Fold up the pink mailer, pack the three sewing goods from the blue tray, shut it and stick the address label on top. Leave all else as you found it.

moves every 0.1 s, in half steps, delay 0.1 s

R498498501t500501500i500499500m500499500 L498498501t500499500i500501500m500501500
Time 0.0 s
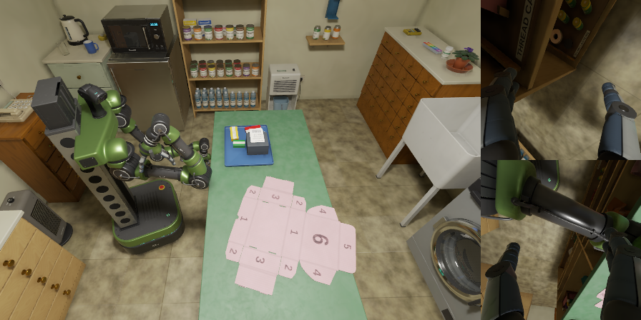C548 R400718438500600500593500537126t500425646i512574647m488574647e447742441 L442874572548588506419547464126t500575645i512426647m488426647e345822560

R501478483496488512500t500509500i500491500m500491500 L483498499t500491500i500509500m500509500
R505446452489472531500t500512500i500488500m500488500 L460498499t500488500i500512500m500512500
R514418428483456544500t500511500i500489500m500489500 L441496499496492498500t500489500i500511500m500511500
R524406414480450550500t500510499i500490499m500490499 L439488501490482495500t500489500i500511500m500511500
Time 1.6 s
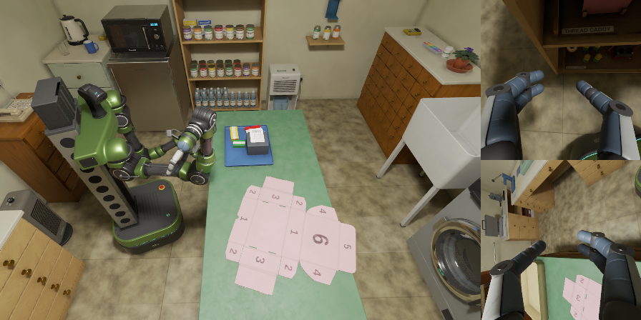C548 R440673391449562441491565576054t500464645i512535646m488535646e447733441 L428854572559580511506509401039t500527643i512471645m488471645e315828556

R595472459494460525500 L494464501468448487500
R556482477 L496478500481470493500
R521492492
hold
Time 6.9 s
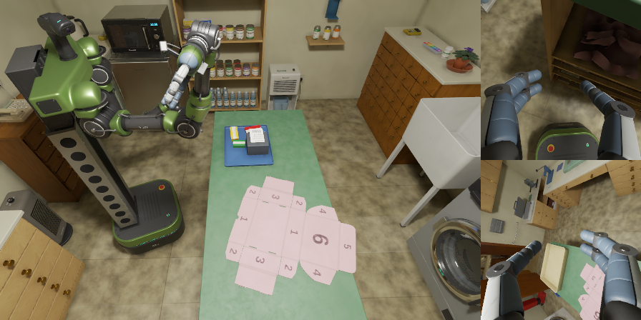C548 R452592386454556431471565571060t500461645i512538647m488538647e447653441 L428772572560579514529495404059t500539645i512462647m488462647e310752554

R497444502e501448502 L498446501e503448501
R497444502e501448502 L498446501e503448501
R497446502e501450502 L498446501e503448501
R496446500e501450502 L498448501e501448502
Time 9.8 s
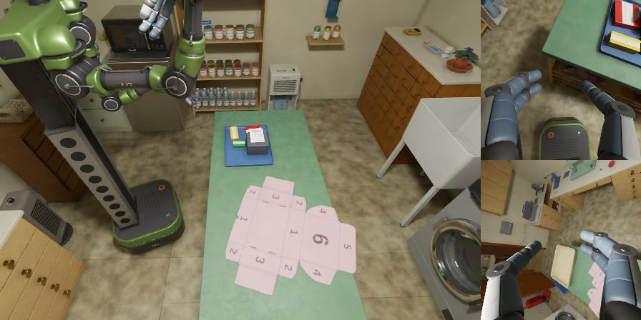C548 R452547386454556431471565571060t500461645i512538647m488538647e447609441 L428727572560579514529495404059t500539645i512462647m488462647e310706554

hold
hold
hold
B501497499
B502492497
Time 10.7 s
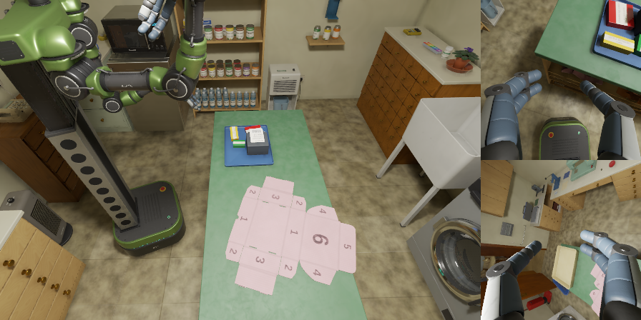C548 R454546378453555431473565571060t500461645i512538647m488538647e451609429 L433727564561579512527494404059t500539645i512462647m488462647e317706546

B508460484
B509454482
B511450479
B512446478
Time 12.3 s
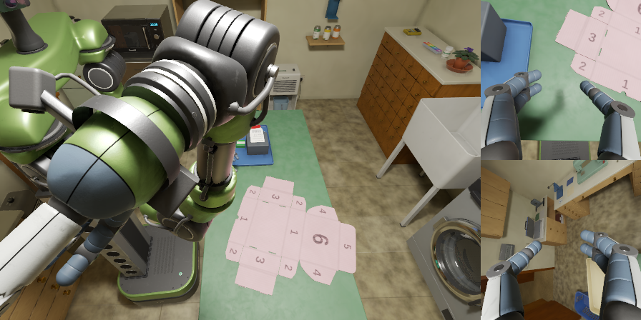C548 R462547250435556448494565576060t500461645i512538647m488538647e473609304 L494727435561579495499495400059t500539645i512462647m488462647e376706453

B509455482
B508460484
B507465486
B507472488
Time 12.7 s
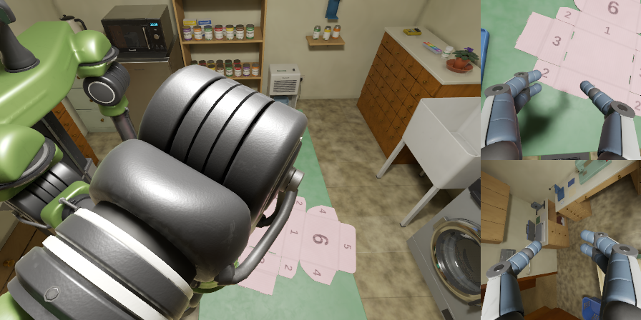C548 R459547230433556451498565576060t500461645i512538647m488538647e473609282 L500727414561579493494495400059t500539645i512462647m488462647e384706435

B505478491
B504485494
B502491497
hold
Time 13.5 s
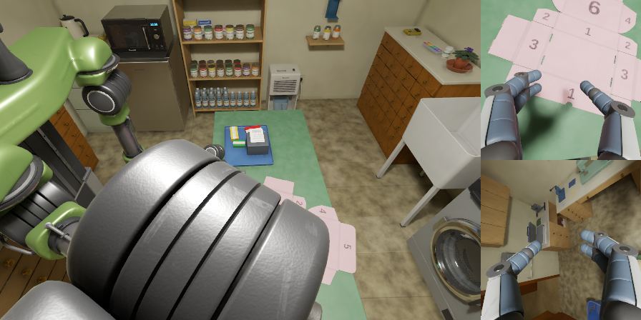C548 R458546220432556452499565576060t500461645i512538647m488538647e473609272 L503727402561579491492495400059t500539645i512462647m488462647e387706428

R530532488491496508500 L509504499
R562562482482494516500 L515508502
R587586481474488523500 L524512504
R594594484473486524500 L527514505
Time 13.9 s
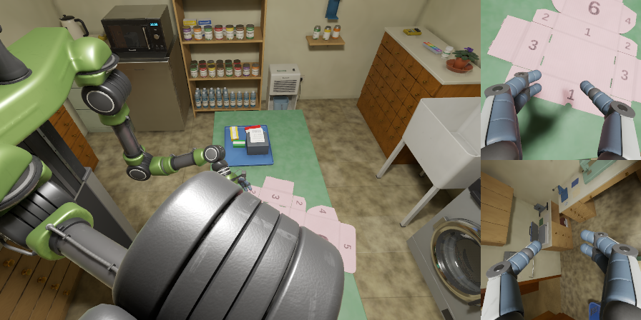C548 R464553217430549448494569572060t500461645i512538647m488538647e474620275 L505728401561579491492495400059t500539645i512462647m488462647e389706427

R592596489471482525500 L527512505
R590596493471480525500 L524512504
R589596499471476525500 L524512504
R589596503473474524500 L524510504
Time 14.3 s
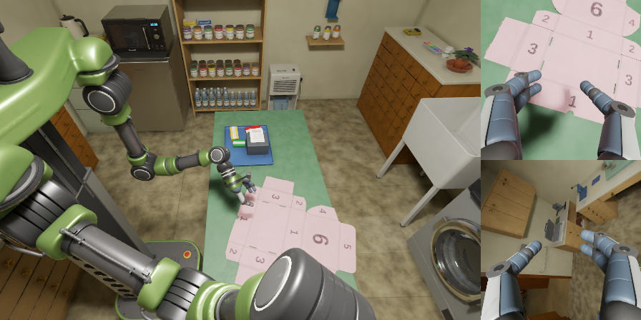C548 R482571214431525432474579556060t500461645i512538647m488538647e472642281 L510731402561579491492495400059t500539645i512462647m488462647e393706427

R589596510474470526500 L524512504
R589594517475468525500 L524512504
R588592523477466524500 L527512505
R585590527476466522500 L527512505
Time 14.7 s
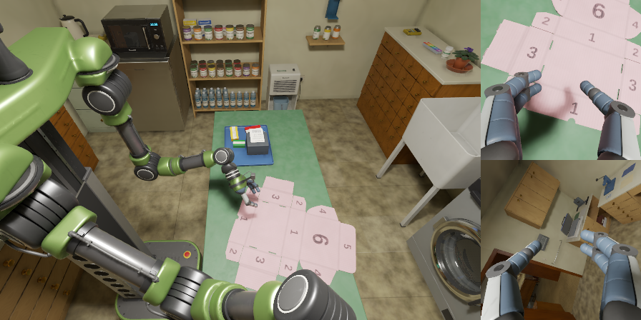C548 R497585216441507419456580539060t500461645i512538647m488538647e466661289 L514733402561579491492495400059t500539645i512462647m488462647e397706427

R581588532478464521500 L527512505499502498500
R579588535481462522500 L525510503
R577586539483462522500 L524510504
R577588544483460522500 L524510504
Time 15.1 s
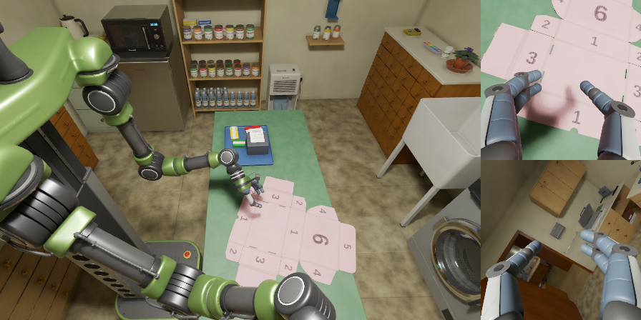C548 R513602221463488408437576515060t500461645i512538647m488538647e458675296 L520735403561578490491494401059t500539645i512462647m488462647e401706427

R575586548486460523500 L527510505
R572588551488460522500 L527510505
R570588555489460521500 L527510505
R568588559491458522500 L525510506
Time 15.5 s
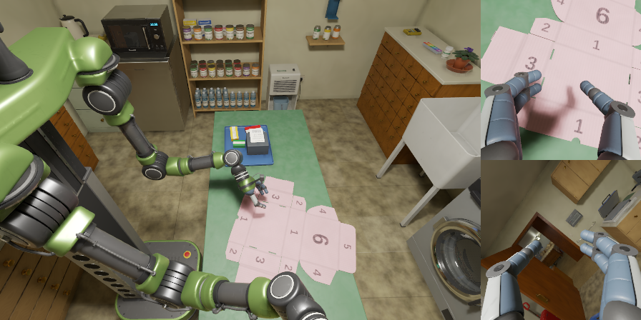C548 R526615228484478404428569496060t500461645i512538647m488538647e449684302 L524737403561578490491494401059t500539645i512462647m488462647e406705427

R564590561492458521500 L525510506
R560590566493458523500 L527510505
R558592570495458522500 L527510505
R555592572496458524500 L527510505
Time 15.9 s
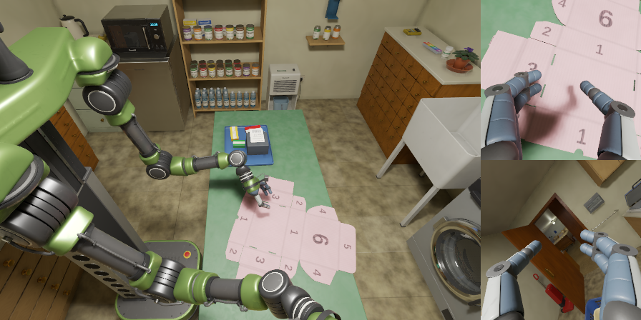C548 R538630239511473404423559475060t500461645i512538647m488538647e440692306 L528739404561578490491494401059t500539645i512462647m488462647e410704427

R551594574496458524500 L525508506
R548594576497460525500 L525508506
R543594577499460524500 L525508506
R540594579502460525500 L527508505
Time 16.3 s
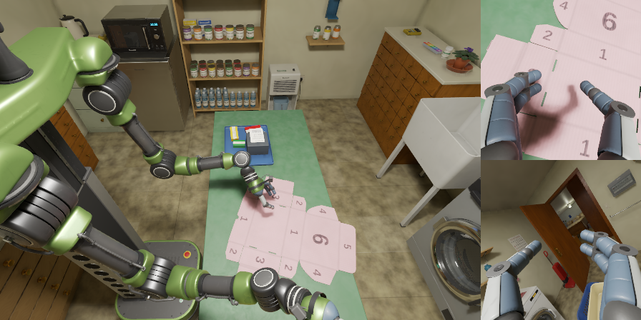C548 R548647252538475411424547455060t500461645i512538647m488538647e431697309 L533741405561578490491494401059t500539645i512462647m488462647e415703428

R537596581502460525500 L528508506
R532596581503462527500 L528508506
R526598583503462527500 L526508507
R522598583503462527500 L526506507
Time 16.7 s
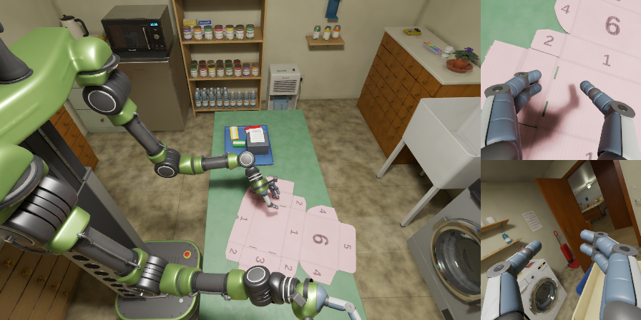C548 R555664266560483422430536438060t500461645i512538647m488538647e425700312 L538742406561578490491494401059t500539645i512462647m488462647e419702428

R517598584504462528500 L526506507
R513596584504462528500 L526506507
R508598585505464530500 L528506506
R504598585505464530500 L526506507
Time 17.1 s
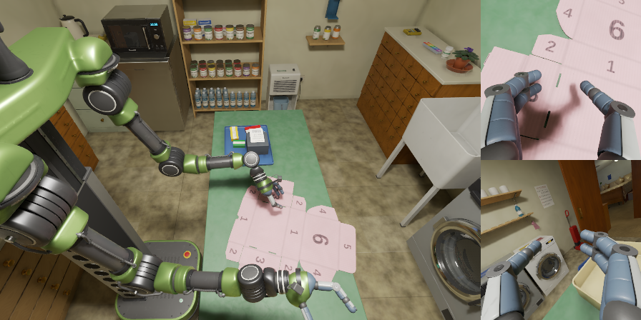C548 R558681280578496437440527424060t500461645i512538647m488538647e419702313 L543744407561578490491494401059t500539645i512462647m488462647e424700428

R499600585506466532500 L526506507
R494598584506466532500 L526506507
R488598583505466535500 L527504509500498500500
R484596583505466535500 L527504509
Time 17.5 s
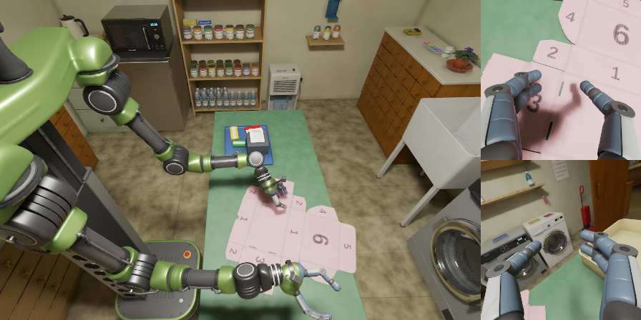C548 R559699295588513454452519414060t500461645i512538647m488538647e415703315 L548745408561578490491494401059t500539645i512462647m488462647e429698429

R478594582505466535500 L527504509
R473594578505468535500 L526504507
R469590574503468536500 L527504509
R465586572505470537500 L525504510
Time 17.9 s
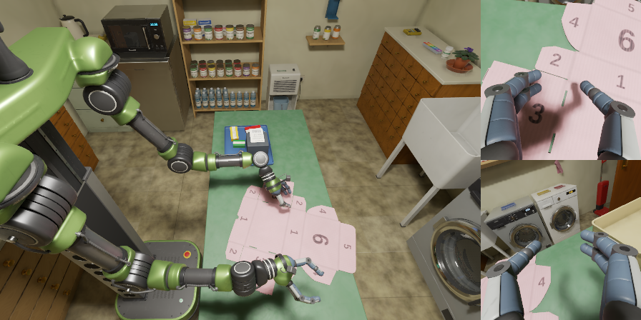C548 R555716310590532472466513407060t500461645i512538647m488538647e412704315 L553746410561578490492494401059t500539645i512462647m488462647e434695429

R461584569505470537500 L525502510
R457582567503470538500 L525502510
R454578562503470538500 L527500509500498500500
R452572556501472539500 L525502510
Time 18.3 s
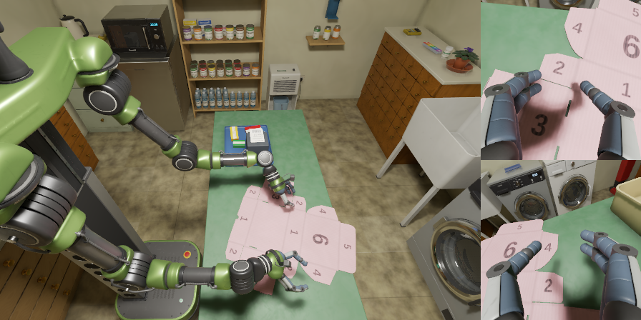C548 R549731322585552488481509402060t500461645i512538647m488538647e412704316 L558747412561578490492494401059t500539645i512462647m488462647e440692430

R451566550501474539500 L526500512
R450558545500476538500 L525502513
R451550538499478536500 L526500512
R455542530498480534500 L524500511
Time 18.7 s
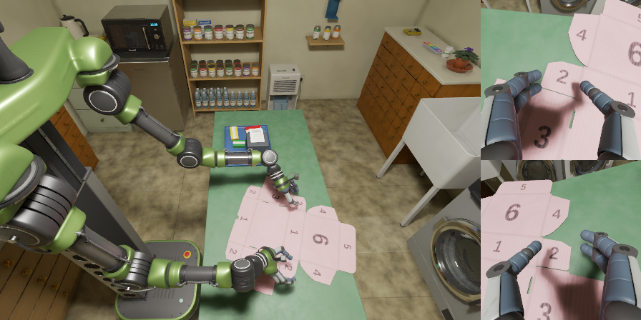C548 R540743331572570500494506400060t500461645i512538647m488538647e413704316 L562748414561579491493494400059t500539645i512462647m488462647e445688431

R470526519499486524500 L517498508
R483512511
hold
hold
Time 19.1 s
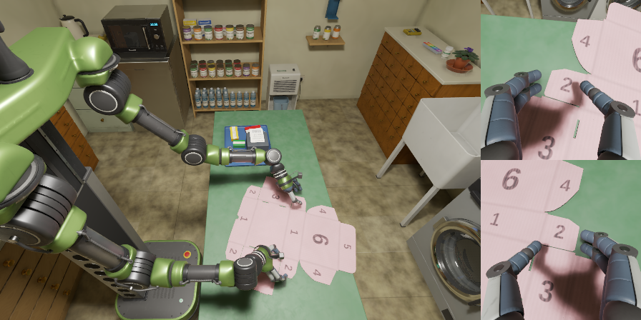C548 R535748334562579505501505400060t500461645i512538647m488538647e414703316 L566748415561579491493494400059t500539645i512462647m488462647e448686432

hold
hold
hold
hold
R501500497 L496496500
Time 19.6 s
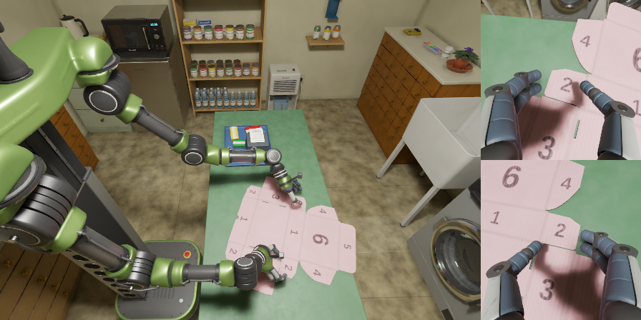C548 R535748334562579505501505400060t500461645i512538647m488538647e414703316 L566748415561579491493494400059t500539645i512462647m488462647e448686432

hold
hold
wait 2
R498502501 L497502499
R498506501 L499506498
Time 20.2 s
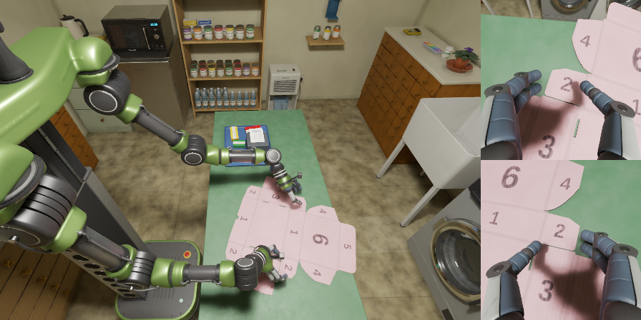C548 R536748334562579505501505400060t500461645i512538647m488538647e415703316 L565748415561579491493494400059t500539645i512462647m488462647e448686432

R498510501 L499510498
R500510500 L499510498
R500512500 L499512498
R500512500 L500512500
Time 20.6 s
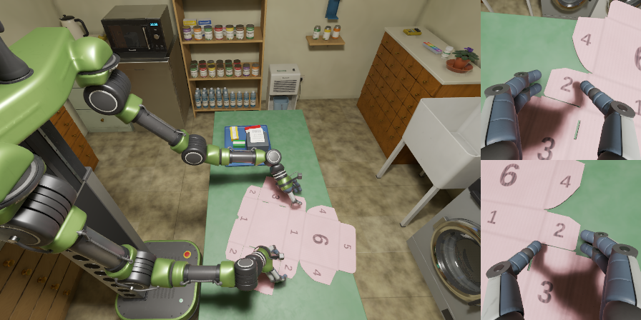C548 R536750334562579505501505400060t500461645i512538647m488538647e415703316 L565750415561579491493494400059t500539645i512462647m488462647e449686432

R498512501500498500500 L500512500
R498512501 L500510500500498500500
R500512500 L499510498
R500512500 L499512498
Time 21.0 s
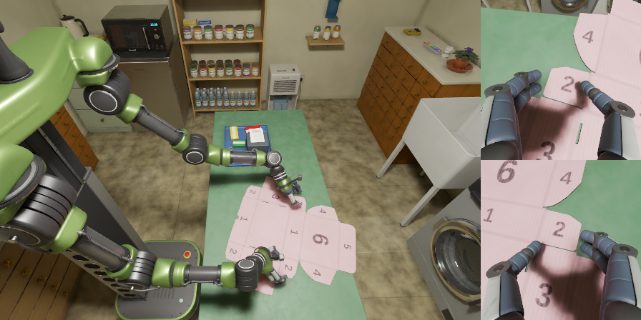C548 R536752334561579506502505400060t500461645i512538647m488538647e415703316 L566752415561579491493494400059t500539645i512462647m488462647e450685432

R500512500 L499514498
R498498501 L497498499
hold
hold
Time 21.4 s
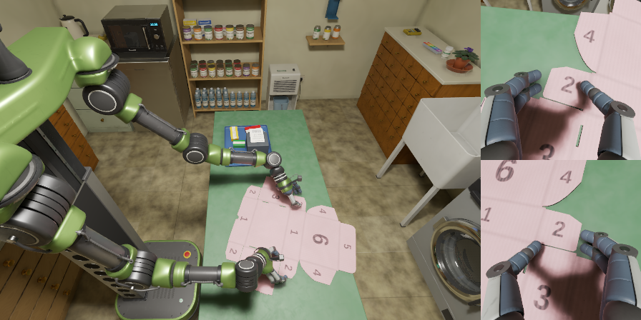C548 R536753334562579505502505400060t500461645i512538647m488538646e416703316 L566753415561578492493495400060t500539645i512462647m488462647e450684431

L497498502
hold
hold
R492500505 L490498499m500499500
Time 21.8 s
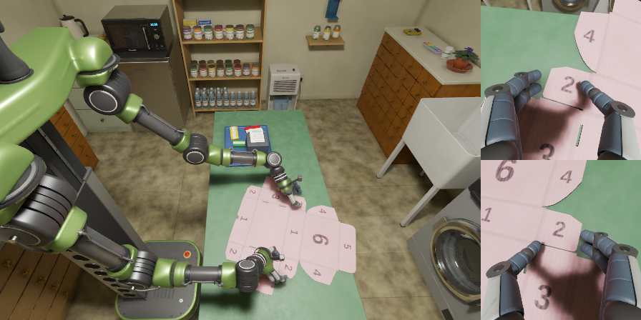C548 R536753334561579505502505400060t500461645i512538647m488538646e416703316 L566753415561579492493494400059t500539645i512462647m488463647e450685431

R488500510m500500501 L485498498
R483500515 L479500497
R481500514 L475500497m500499500
R479502508502502503500 L460500499500500504500
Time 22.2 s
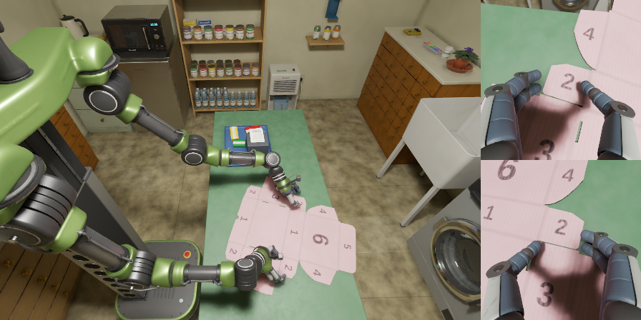C548 R534753336562579505502505400060t500461645i512538647m488539647e414704317 L564753414561579492493494400060t500539645i512462647m488462647e446687431

R477502500501502509500 L440500502501500509500
R473502495500502512500m500499500 L425502505500500512500
R471502492501500513500 L419502506500500512500
R471502492501500513500 L418502504499500513500
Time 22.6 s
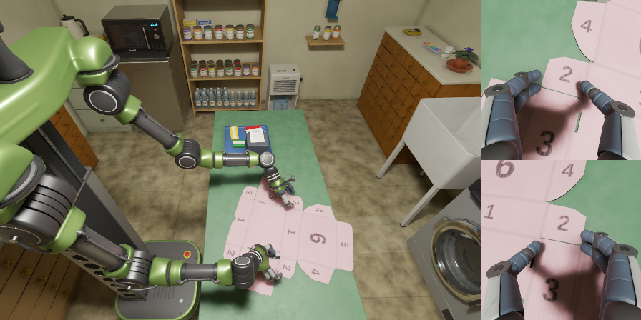C548 R531753336558581505501505400060t500461645i512538647m488538647e412704317 L554753415558581492494495400060t500539645i512462647m488461646e436694431

R471502492501500513500m500499499 L418502504500500514500
R470502493501500513500 L417502503500500514500m500501500
R470502493501500513500 L417502503500500514500
R471502495501500513500 L418502502500500514500
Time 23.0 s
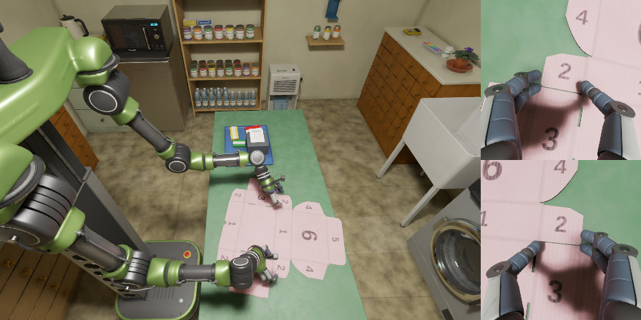C548 R526753335552585505501506400059t500461645i512538647m488537646e411704316 L540753415552585492494494400060t500539645i512462647m488461646e425699430

R472502496501502513500m500501500 L421502502499500513500
R475502497500500512500m500501501 L432502500500500512500
R479502497502500511500 L443502500499500510500
R482502497501500509500m500501501 L453502501500500507500
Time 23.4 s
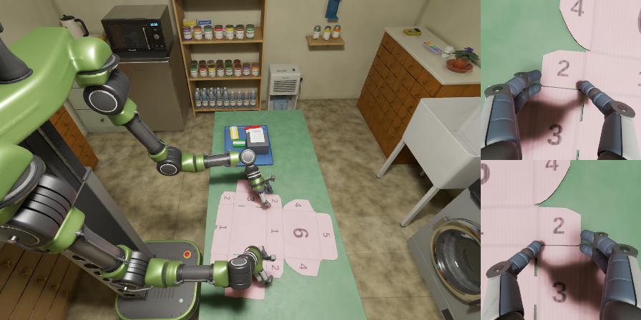C548 R522753334546589506501506400059t500461645i512538647m488537646e410704316 L528753416546589492494494400060t500539645i512462647m488462646e417702430

R485502498 L459502502500500507500m500501501
R488502500500500504500m500502501 L471502502
hold
L493502500
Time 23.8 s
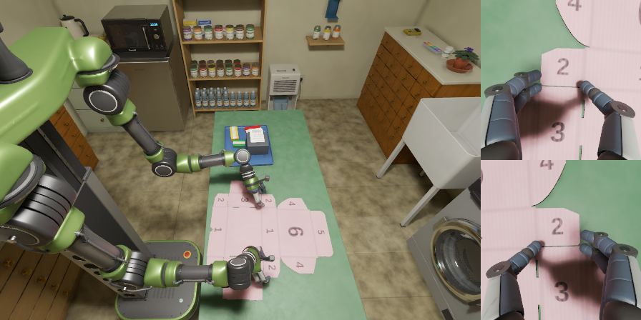C548 R520753334543590506501506400059t500461645i512538647m488537647e409704316 L522753416543590492494494400059t500539645i512462647m488463647e413703430

hold
Rm500502500
Lm500499500
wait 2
Lm500499500 B496500500
Rm500503501 B484500500
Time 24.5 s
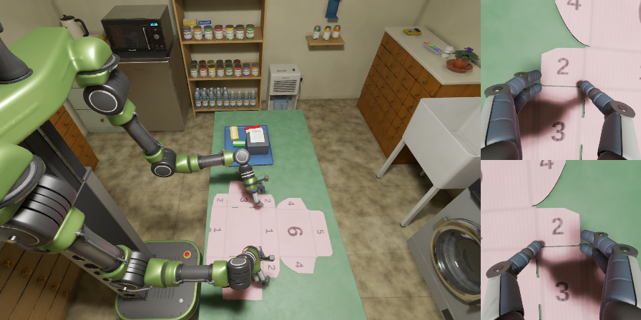C548 R520753334543590506501506400060t500461645i512538647m488538646e409704316 L522753416542590492494494400059t500539645i512462647m488463647e412703430

R494502499 B468500500
Lm500498501 B454499500
B447499500
Lm500497501 B448499500
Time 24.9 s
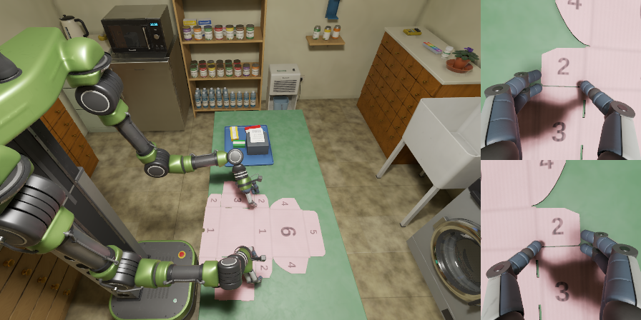C548 R505753334542590505501505400060t500461645i512538647m488538647e391705316 L507753415542590492494495400059t500539645i512462647m488463646e394704429

R500504500503502501500 B455500500
Rm500501500 Lm500499500 B469500500
Rm500499499 Lm500501500 B486500500
Rm500498499
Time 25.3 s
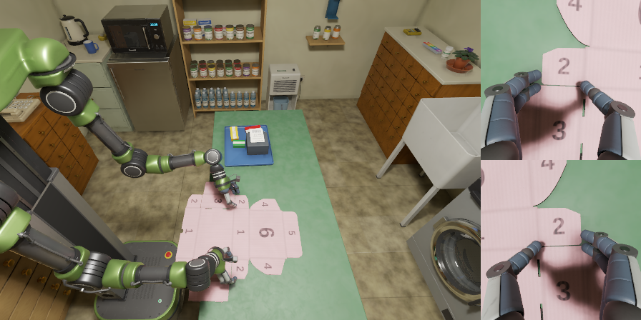C548 R486753334543590506500507400061t500461645i512538647m488540647e377704316 L488752415543590492494494400060t500539645i512462647m488461647e381703429

hold
hold
Rm500500501 L494502499
Lm500499500
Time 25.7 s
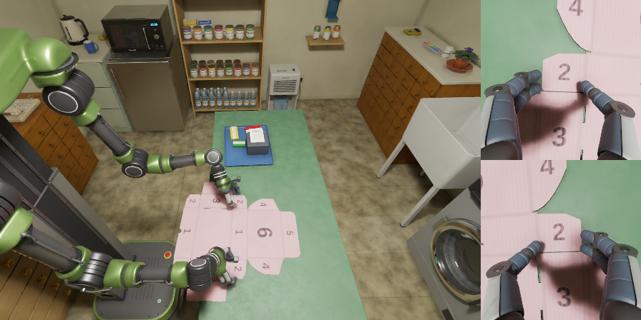C548 R489753333542591505500506400059t500461645i512538647m488537646e378704316 L491753415542590492494494400059t500539645i512462647m488463646e382703429

hold
Rm500501501 Lm500499500
R497502499
hold
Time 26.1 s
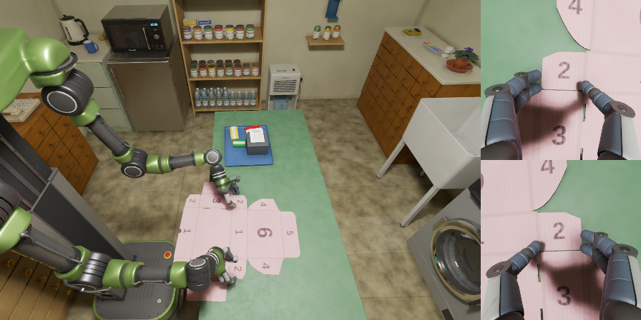C548 R488753333542590506500506400059t500461645i512538647m488537646e378704316 L490753415542590492494494400059t500539645i512462647m488462646e381703429

hold
R492482503497502499500 L504498507496502505500
R485470507493504500500m500502501 L508496516493502511500
R478468514 L512494519487504513500m500498501
R469480522m500500499 L511494517481506512500
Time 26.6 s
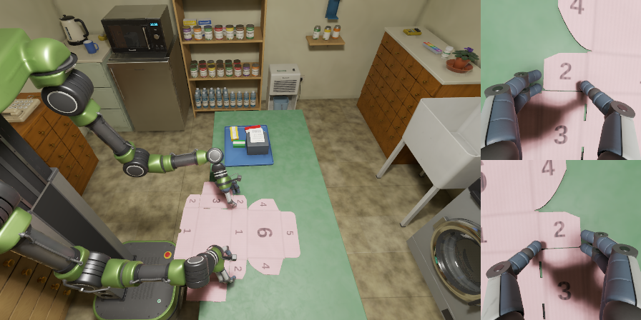C548 R486750334543590502499503400060t500461645i512538647m488539647e376705316 L491753417538592489493491401059t500539645i512462647m488463646e385702430

R447492543497502499500m500499499 L507492512479508508500
R426498563 L506492510478508507500
R409502576 L507494507478508507500m500498500
R403504582499500498500 L507494507478508507500m500498500
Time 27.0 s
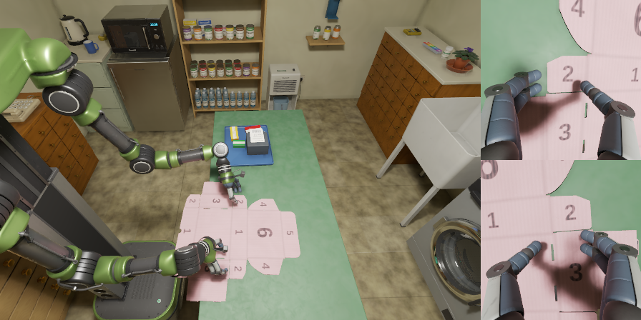C548 R473749345543590501498502400060t500461645i512538647m488538646e365706317 L492751418532591474489476403060t500539645i512462647m488462647e391700433

R401504583499500498500 L506494506478506507500m500498500
R404504584497500499500 L506494506478506507500
R410504578 L506494506478508507500
R417506571499500498500 L506494506478508507500
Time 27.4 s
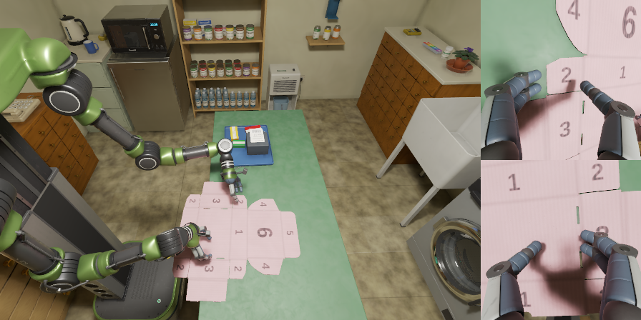C548 R459750357543590499497500400060t500461645i512538647m488538646e352706315 L493751419528589463487465407060t500539645i512462647m488462647e397697436

R434508553 L508494505480508506500
R453512539 L508494505480506506500
R472522523500500500500 L506494506478506507500
R484532512 L506494501480506506500m500499500
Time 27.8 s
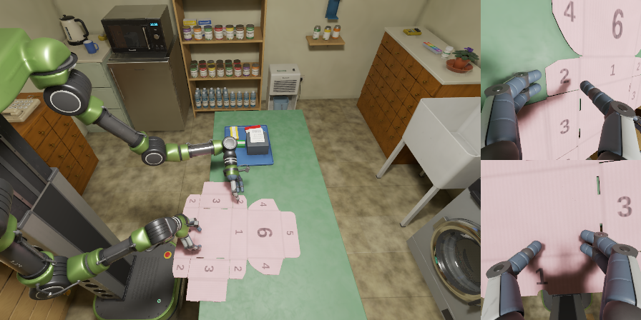C548 R450752365544590499497500400060t500461645i512538647m488538646e347706311 L495750420523584451485453413060t500539645i512462647m488461647e403694440

R492526505 L503496486485506502500m500501500
L499498468m500501500
R497506499 L497498454
R499498498 L494498452
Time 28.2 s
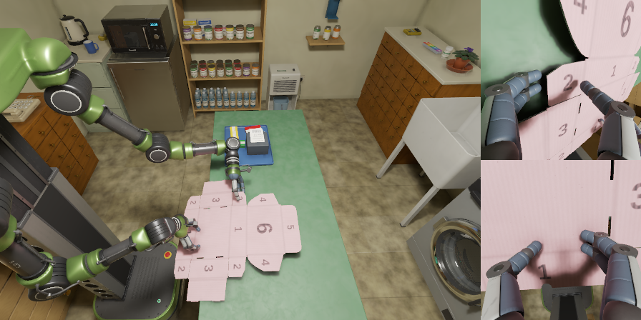C548 R449755366544590498497499400060t500461645i512538647m488539646e347706311 L495749416520581445483447417060t500539645i512462647m488462647e406692440

R502482496 L497498464500500500500
R508464495m500499501
R524460490499502503500m500500501
R543468485496502505500
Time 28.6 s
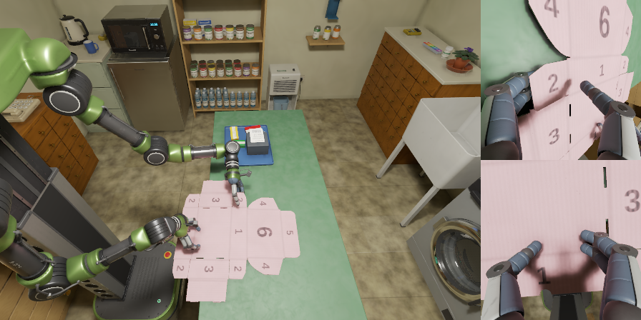C548 R451751365544590499497500400060t500461645i512538647m488538647e348706312 L495749412520581445483448417060t500539645i512462647m488462647e405693438

R568476476494500509500
R585480470492500510500
R583488471494500509500
R566500477494500506500
